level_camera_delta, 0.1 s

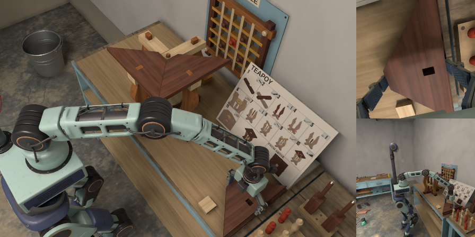R 257 1213 525, 0 100 0, 61 0 -79, 134. Base. Camera 1247, 1 81 59, 100 -1 0

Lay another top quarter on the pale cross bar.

R500494500500500500491 B500500500
